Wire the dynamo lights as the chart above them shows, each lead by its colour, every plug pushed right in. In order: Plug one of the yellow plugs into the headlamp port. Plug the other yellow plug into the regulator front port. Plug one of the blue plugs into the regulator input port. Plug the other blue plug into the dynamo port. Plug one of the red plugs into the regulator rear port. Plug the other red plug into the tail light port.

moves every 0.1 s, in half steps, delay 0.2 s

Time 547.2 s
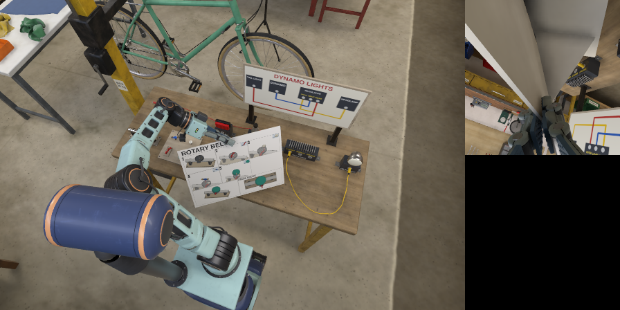C561 R488723391580558483482549585002e425654321

R586498480500522500500
R586498480500520500500
R586498478500520500500
R584498479500522498500
R582498477500522498500
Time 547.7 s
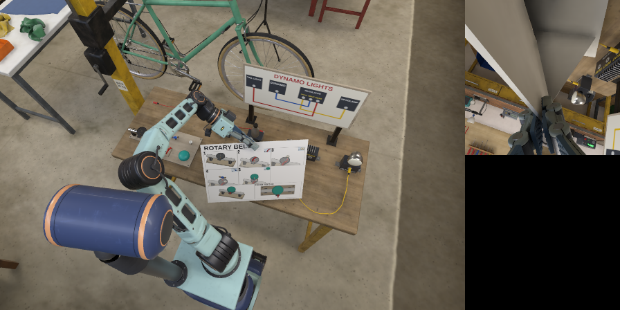C561 R513723386574558467501549587002e433655332

R583498475498518498500
R583498473498512500500
R583498471500506500500
R580498467
R580498465500496500500
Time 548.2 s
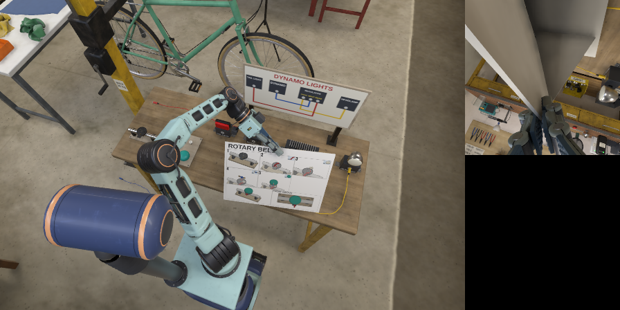C561 R536723379568558454516549585002e442657341

R578498465498494500500
R580498461498494500500
R578498461500494500500e528490500
R578498461500494500500e531492502
R578498461498494500500e535490503
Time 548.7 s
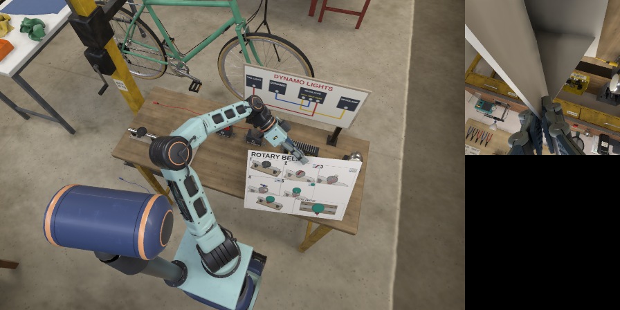C561 R558723369570557457513549586002e451653341

R578498461498494502500e539490505
R576498462498494502500
R578498461500494500500
R578498461500494500500
R578498461498494500500
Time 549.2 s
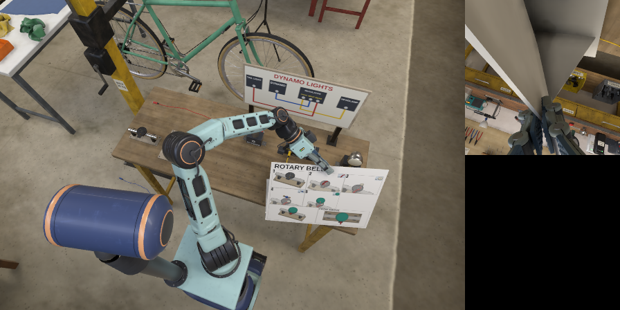C561 R580723358571558461508549587002e461651343

R578498461498494500500
R576498464500494500500
R564504469500494500500
R553512475
R530524486
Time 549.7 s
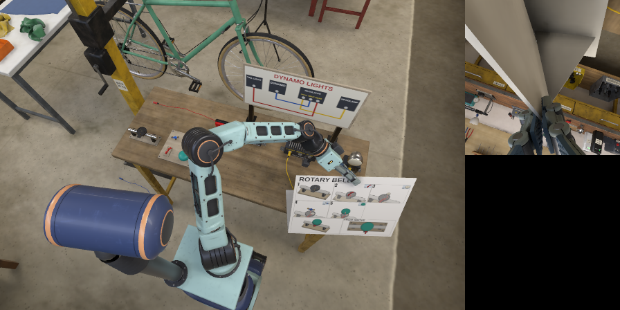C561 R601723348574558464504549587002e474650344

R512532496
R502534500
R500530502
R498518502
hold
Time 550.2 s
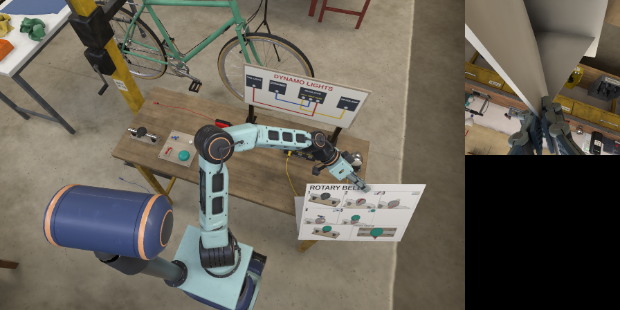C561 R607731345574557465503549587002e478654349

hold
hold
hold
R500502502
R500506502
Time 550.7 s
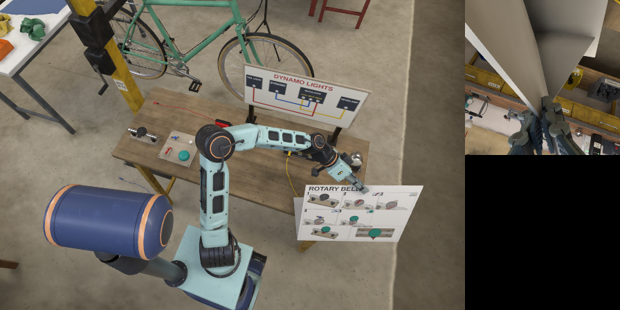C561 R607732345574558465503549587002e478655349

R501508504
R501508504498500500500
R500508502
R500508500
R498508500
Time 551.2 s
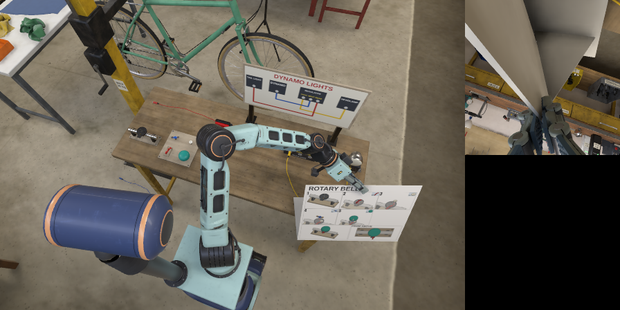C561 R608735346574558465503549587002e479656351

R498508500
R500498500
hold
hold
hold
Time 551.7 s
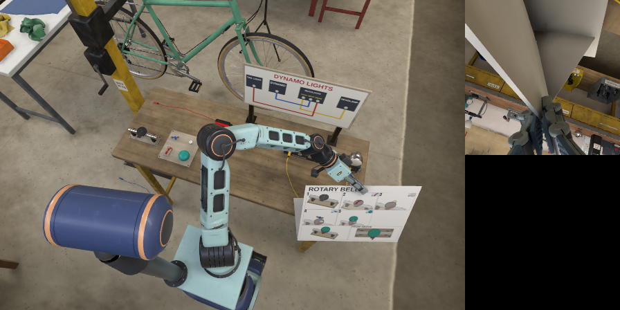C561 R608735346574558465502550587002e479657351

hold
hold
R498500500500500502536
R498500500500498502500
hold
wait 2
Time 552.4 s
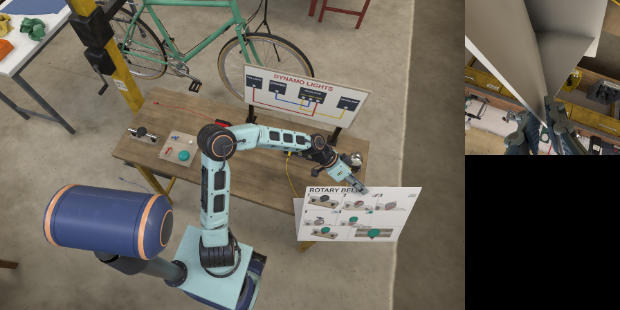C561 R607735346574558466501549587022e479656350

hold
hold
hold
R502480512
R499456524
R492440533
